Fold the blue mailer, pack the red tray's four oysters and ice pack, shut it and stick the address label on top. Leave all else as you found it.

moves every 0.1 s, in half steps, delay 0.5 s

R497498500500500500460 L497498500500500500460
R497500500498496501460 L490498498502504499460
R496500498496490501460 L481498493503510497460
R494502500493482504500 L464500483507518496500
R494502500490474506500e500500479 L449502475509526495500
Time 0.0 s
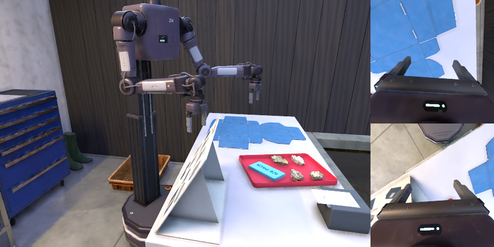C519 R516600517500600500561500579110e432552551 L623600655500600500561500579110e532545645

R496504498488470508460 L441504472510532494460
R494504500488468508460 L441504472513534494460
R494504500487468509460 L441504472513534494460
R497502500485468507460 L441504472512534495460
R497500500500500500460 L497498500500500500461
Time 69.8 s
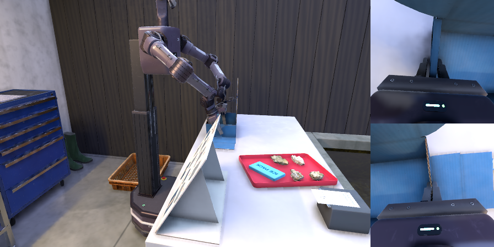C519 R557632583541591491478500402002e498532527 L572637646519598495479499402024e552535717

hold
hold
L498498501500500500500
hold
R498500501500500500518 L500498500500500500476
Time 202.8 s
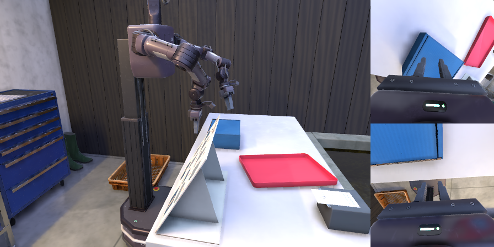C519 R517619557500600503478503403028e503515491 L573597601523591466531460414033e539518696

L527476522508466493500e520486472
L529480525506464495500e519488473
L534484527503464492500e516486478
L535490528502466490500e515476484
L539494533501468489500e512472487
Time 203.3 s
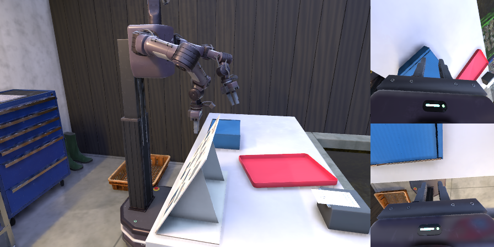C519 R517619557500600503478503403028e503515491 L581591607536591482557463427033e542517691

L541498536498470486500e506478495
L543502537497470484500
L547506542493470482500
L549512542491470481500
L552514548493470480500
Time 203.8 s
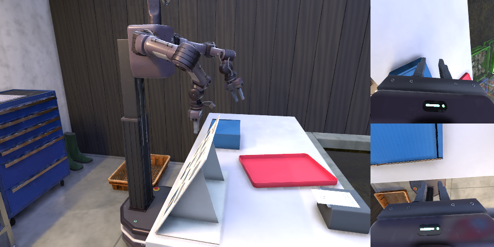C519 R517619557500600503478503403028e503515491 L591587614546589499575460447033e546511686

L552514548492472478500
L552514545492472478500
L551516546492472478500
L551516546492474478500
L552514548492474478500
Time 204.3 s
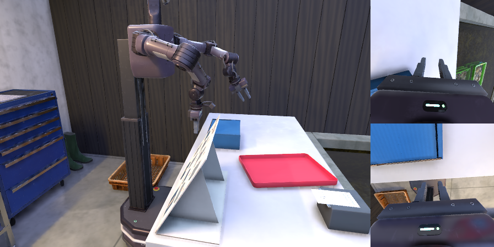C519 R517619557500600503478503403028e503515491 L604589625559580510579446473033e545512688

L551514546490472477500
L549514545489472478500
L549514545490472479500
L548512543493474480500
L534510534494480484500
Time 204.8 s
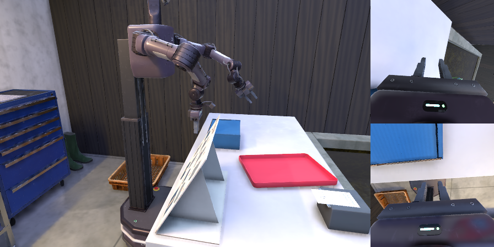C519 R517619557500600503478503403028e503515491 L619594638570569521571429498033e543516691

L522506523495486488500
L509500511
L500498500
hold
hold
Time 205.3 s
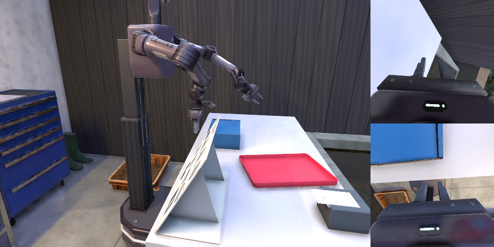C519 R517619557500600503478503403028e503515491 L633598651575557535553418520033e543520687

hold
L497498500
B500497498
B500488491
B500476481
B500464472
B500454464
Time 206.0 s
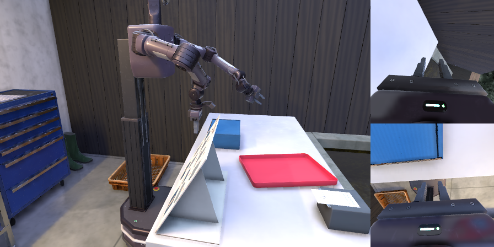C519 R517619557500600503478503403028e503515491 L636599653575555537549416524033e544520687

B500446458
B500441454
B499440454
B499441454
B499445457
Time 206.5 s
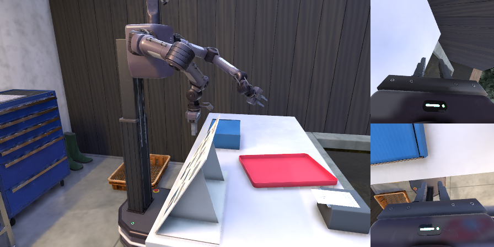C519 R511619542500600503472503404028e489515472 L636599630577555532551416521033e546520664

B499452461
B500460468
B500471477
B500482486
B501493494
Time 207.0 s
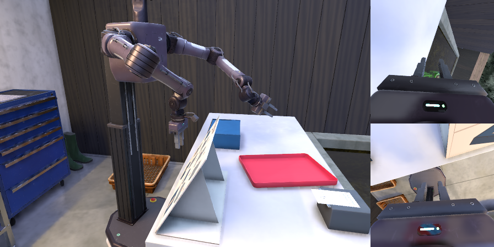C519 R489619500501600503455503411028e457515436 L627599565582555518553416511033e546520616

B506493493
B514485484
B522473472
L493496480502500499500 B528464463
B533456456
